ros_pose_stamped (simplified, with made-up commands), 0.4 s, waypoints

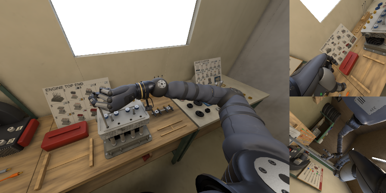R 431 19 418, 64 77 3, -77 64 0, 3, tips 15 37 125, 23 55 126, 6 55 126, -10 43 56, -22 42 51. L 470 371 351, -1 0 -100, -91 42 1, 43, tips 15 -7 125, 15 -87 126, 6 -43 74, -10 -40 66, -22 -39 60. Base. Head -23 39. Camera 129 -34 626, 72 -31 -63, -39 -92 0
right_pose: {position: {x: 0.4307, y: 0.0187, z: 0.4179}, orientation: {x: -0.294, y: 0.630, z: 0.304, w: 0.651}}
right_gripper: {position: 0.0027}
right_thumb: {thumb_x: 0.0147, thumb_y: 0.0372, thumb_z: 0.1245}
right_index: {index_x: 0.0234, index_y: 0.0549, index_z: 0.1256}
right_middle: {middle_x: 0.0063, middle_y: 0.0549, middle_z: 0.1260}
right_ring: {ring_x: -0.0101, ring_y: 0.0433, ring_z: 0.0557}
right_little: {little_x: -0.0221, little_y: 0.0421, little_z: 0.0507}
left_pose: {position: {x: 0.4700, y: 0.3709, z: 0.3507}, orientation: {x: 0.539, y: -0.842, z: -0.002, w: 0.003}}
left_gripper: {position: 0.0427}
left_thumb: {thumb_x: 0.0151, thumb_y: -0.0073, thumb_z: 0.1245}
left_index: {index_x: 0.0152, index_y: -0.0866, index_z: 0.1257}
left_middle: {middle_x: 0.0060, middle_y: -0.0433, middle_z: 0.0743}
left_ring: {ring_x: -0.0097, ring_y: -0.0401, ring_z: 0.0657}
left_little: {little_x: -0.0215, little_y: -0.0387, little_z: 0.0595}
base: {forward: 0.0000, left: 0.0000, turn_left: 0.000}
head: {pan: -0.404, tilt: 0.678}

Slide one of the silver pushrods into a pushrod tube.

right_pose: {position: {x: 0.4309, y: 0.0194, z: 0.3106}, orientation: {x: -0.272, y: 0.650, z: 0.274, w: 0.654}}
right_gripper: {position: 0.0000}
right_thumb: {thumb_x: 0.0160, thumb_y: 0.0523, thumb_z: 0.1195}
right_index: {index_x: 0.0218, index_y: 0.0469, index_z: 0.1226}
right_middle: {middle_x: 0.0054, middle_y: 0.0469, middle_z: 0.1219}
right_ring: {ring_x: -0.0103, ring_y: 0.0436, ring_z: 0.0556}
right_little: {little_x: -0.0217, little_y: 0.0421, little_z: 0.0506}
left_pose: {position: {x: 0.4699, y: 0.3713, z: 0.3506}, orientation: {x: 0.539, y: -0.842, z: -0.002, w: 0.003}}
left_gripper: {position: 0.0424}
left_thumb: {thumb_x: 0.0153, thumb_y: -0.0071, thumb_z: 0.1247}
left_index: {index_x: 0.0152, index_y: -0.0868, index_z: 0.1257}
left_middle: {middle_x: 0.0060, middle_y: -0.0433, middle_z: 0.0736}
left_ring: {ring_x: -0.0098, ring_y: -0.0395, ring_z: 0.0649}
left_little: {little_x: -0.0213, little_y: -0.0386, little_z: 0.0595}
head: {pan: -0.401, tilt: 0.679}
